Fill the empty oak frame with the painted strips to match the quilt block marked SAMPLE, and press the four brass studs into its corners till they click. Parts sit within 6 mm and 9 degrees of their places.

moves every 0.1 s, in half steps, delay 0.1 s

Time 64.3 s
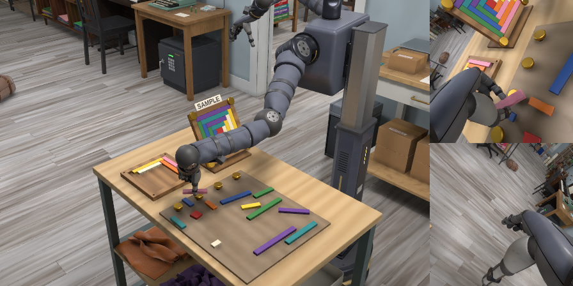C530 R530664744500600500424500566096t515488623i521606624m504606625r487607622l472604602e595617795 L479732567501600499499499400006t515469624i516440625m506456566r490459560l479459554e540680582

L436498605502548500500e429476531
L444498601502546500500
L454496591502542502500
L460498583502538502500
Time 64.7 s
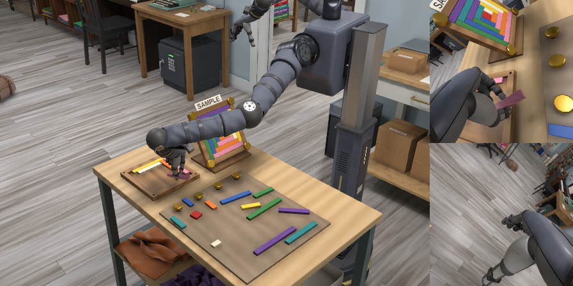C530 R530664744500600500424500566096t515488623i521606624m504606625r487607622l472604602e595618795 L463731592500600499458500409006t515469624i516440625m506456566r490459560l479459554e522674591

L464504581502536500500
L466510581502536500500
L466518581502536500500e449508567
L473532561500530502500
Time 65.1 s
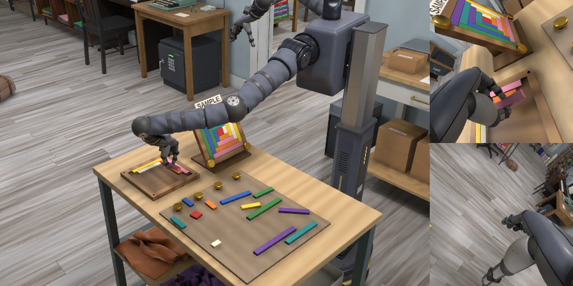C530 R531664744500600500424500565096t515488623i521606624m504606625r487607622l472604602e595618795 L455733609500600500435500424006t515469624i516440625m506456566r490459560l479459554e510676604

L485544534500522502500
L494534516500512500500
hold
L500500500
